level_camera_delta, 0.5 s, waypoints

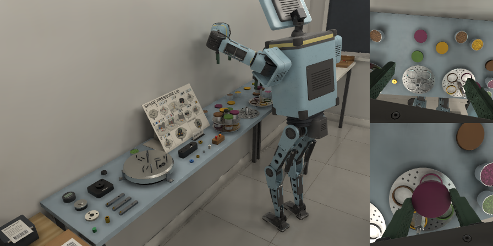R 489 782 2187, -5 100 7, 71 -1 70, 57. L 234 558 2145, 0 100 0, 75 0 66, 110. Base. Camera 895, -3 43 90, 100 7 0

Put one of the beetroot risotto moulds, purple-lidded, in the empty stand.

R500537499500500500490 L500500500 B500500500
